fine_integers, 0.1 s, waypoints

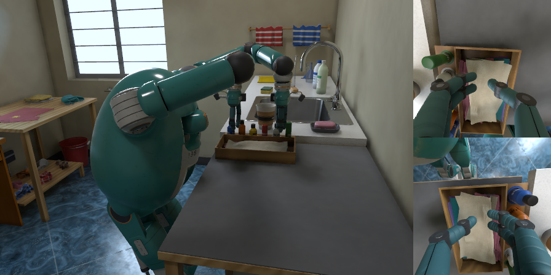R 239 220 111, -1 0 -100, -4 100 0, 18, tips 0 -18 146, 12 17 146, -12 17 146. L 424 221 115, 0 1 -100, 4 -100 -1, 19, tips 0 18 145, 12 -17 147, -12 -17 146. Base. Camera 508 -1005 524, -28 89 -35, 96 29 -4
23893,22016,11093,662,-31324,35,1839,0,-1832,14584,1152,1715,14636,-1151,1719,14648,42396,22074,11530,-31335,-686,-75,1856,0,1849,14516,1152,-1745,14684,-1152,-1688,14618,0,0,0

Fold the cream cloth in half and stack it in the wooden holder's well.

24326,20580,12093,653,-31325,-76,10462,0,-6525,14562,1152,6340,14677,-1152,6294,14689,42829,20638,12530,-31192,-692,-121,10563,0,6563,14513,1152,-6352,14629,-1151,-6401,14620,-12,50,0
